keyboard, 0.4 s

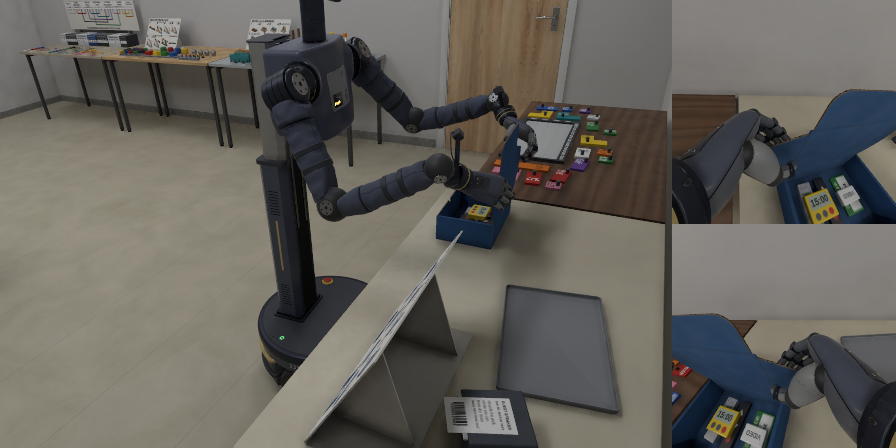R 387 610 1242, 36 66 66, 88 -1 -48, 30, tips 15 24 125, 21 70 126, 4 69 125, -12 70 122, -27 72 109. L 524 610 1500, -35 66 -67, -88 1 47, 30, tips 15 -24 124, 21 -69 125, 4 -69 125, -12 -70 122, -27 -72 109. Base. Camera 1543, -3 48 88, 100 6 0

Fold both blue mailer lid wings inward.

R> x11 thumb 0 6 0 index 0 -6 1 middle 0 -5 1 ring 0 -6 0 little 0 -6 0 L> d1 x9 thumb 0 -3 0 index 0 5 0 middle 0 4 0 ring 0 5 0 little 0 5 0
